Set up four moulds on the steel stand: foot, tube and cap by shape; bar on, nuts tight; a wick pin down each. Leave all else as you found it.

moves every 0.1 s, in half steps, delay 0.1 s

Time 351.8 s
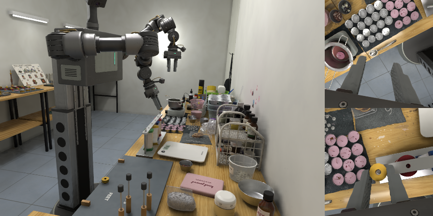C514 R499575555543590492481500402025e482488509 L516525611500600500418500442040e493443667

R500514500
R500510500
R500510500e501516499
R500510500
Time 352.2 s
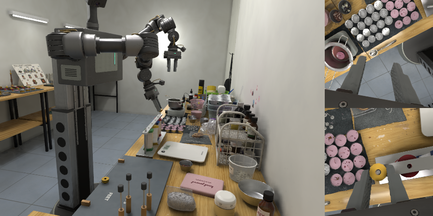C514 R499578555543590492482500402025e482489509 L516525611500600500418500442040e493443667

R499512499
R500514497
R500512497
R499510499500500500500
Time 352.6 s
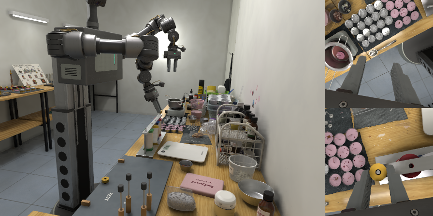C514 R499580555544590492482501402025e482492509 L516525611500600500419500442040e493443667

hold
hold
hold
R500504497501500501515
hold
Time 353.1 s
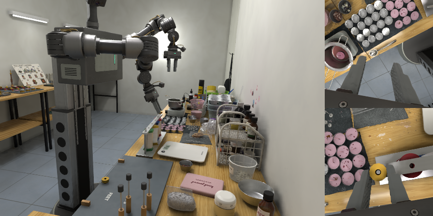C514 R499581555544590492482501402025e482493509 L516525611500600500418500442040e493443667

R500502497500500500500
hold
R499494501
R499478501
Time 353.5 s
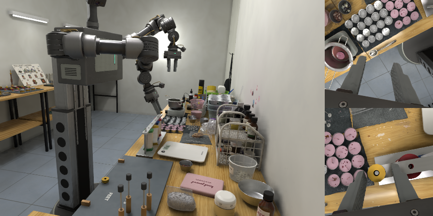C514 R499581555544590492482501402040e482493508 L516525611500600500418500442040e493443667

R499460496500498500500e500462494
R489450469500490503500e500426472
R477452441500480506500e497398441
R466468412500472508500e493398414
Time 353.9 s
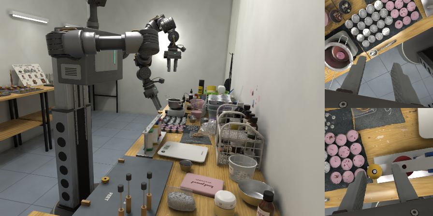C514 R497573551543590494486500401040e482486506 L516525611500600500418500442040e493443667

R460486398500466511500e491434387
R460498393499464513500
R462504391499464513500
R462506394499466513500
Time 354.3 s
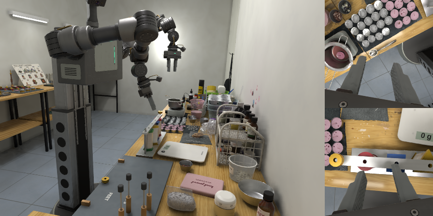C514 R490570532537593503509500400040e481472485 L516525611500600500418500442040e493443667

R460508395499466513500e460530342
R460510395497466511500e447532346
R459512394496464510500e433528352
R460514393496464510500e421522362
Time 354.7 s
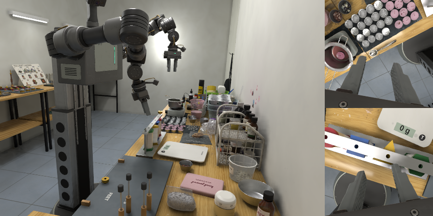C514 R482572510528596510533500406040e473476454 L516525611500600500418500442040e493443667

R462514394496466510500e412522373
R462516394494464508500e406518387
R462516394494464508500
R462518394493464510500
